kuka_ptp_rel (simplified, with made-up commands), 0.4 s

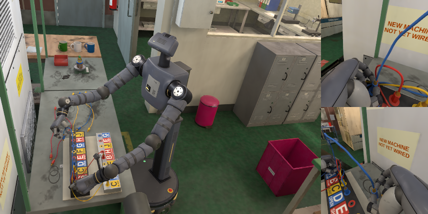R joints 50 8 -24 57 63 -58 3, 706 -25 154, -10 64 -76, 95 29 13, 2, tips 18 33 107, 19 57 108, 7 45 62, -10 44 56, -22 42 50. L joints 43 13 2 46 51 -45 2, 762 248 68, 27 -66 -70, -95 -29 -9, 2, tips 20 -34 107, 19 -56 109, 7 -45 63, -10 -43 56, -22 -41 51. Torso joints 780. Base. Camera 1097 1164 1237, -57 -61 -55, -79 60 14

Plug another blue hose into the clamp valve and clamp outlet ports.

R: PTP_REL {A1 -0.24, A2 0.17, A3 0.00, A4 0.60, A5 -0.08, A6 -0.09, A7 0.28}
R: GRIP(0.0)
L: PTP_REL {A1 -0.49, A2 0.23, A3 -1.08, A4 2.83, A5 -3.04, A6 -1.07, A7 3.40}
L: GRIP(7.1)
L: SET_thumb({thumb_x -3.7, thumb_y 28.9, thumb_z 17.0})
L: SET_index({index_x -6.3, index_y -29.6, index_z 16.5})
L: SET_middle({middle_x 0.0, middle_y 1.9, middle_z 7.7})
L: SET_ring({ring_x 0.5, ring_y 1.8, ring_z 6.4})
L: SET_little({little_x -0.3, little_y 0.9, little_z 5.9})
